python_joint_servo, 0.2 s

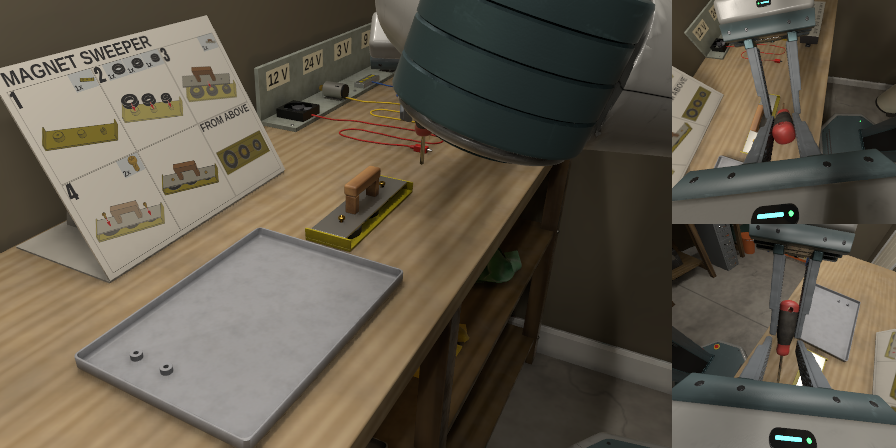R joints 104 38 -96 116 -56 45 -32, 495 31 191, -13 72 -68, 99 17 0, 44. L joints 112 50 -98 128 109 -49 -4, 489 63 201, 11 -63 -77, -99 -17 0, 32. Torso joints 628. Camera 338 875 473, 28 -83 -48, -95 -32 0
right.servo_j([1.819, 0.662, -1.675, 2.028, -0.973, 0.790, -0.564])
right.gripper.move(0.044)
left.servo_j([1.958, 0.866, -1.710, 2.238, 1.902, -0.855, -0.067])
left.gripper.move(0.032)
torso.move(0.628)

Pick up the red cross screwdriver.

right.servo_j([1.863, 0.779, -1.673, 2.039, -0.933, 0.848, -0.579])
left.gripper.move(0.001)
